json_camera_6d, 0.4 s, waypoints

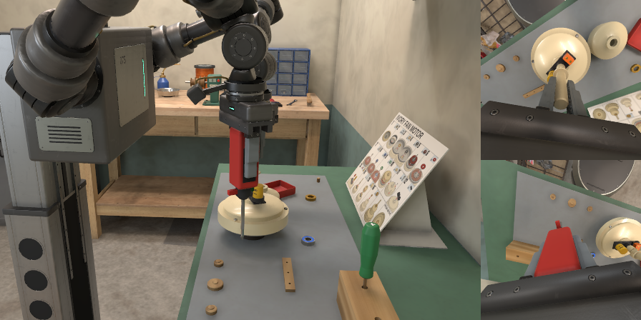R 6 11 739, -2 95 32, -46 -29 84, 42. L 36 -15 1005, -2 95 31, 69 -21 69, 18. Base. Camera 539, 2 -95 -32
{"right": {"position": [0.006, 0.011, 0.739], "rotation": [-0.886, 0.134, -0.445, -0.464, -0.289, 0.837], "gripper": 0.042}, "left": {"position": [0.036, -0.015, 1.005], "rotation": [-0.719, -0.230, 0.656, 0.695, -0.214, 0.687], "gripper": 0.018}, "base": [0.000, 0.000, 0.000]}

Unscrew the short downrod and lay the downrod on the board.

{"right": {"position": [0.006, 0.010, 0.739], "rotation": [-0.886, 0.134, -0.445, -0.464, -0.289, 0.837], "gripper": 0.030}, "left": {"position": [0.035, -0.014, 1.005], "rotation": [-0.728, -0.231, 0.646, 0.686, -0.217, 0.695], "gripper": 0.029}, "base": [0.000, 0.000, 0.000]}
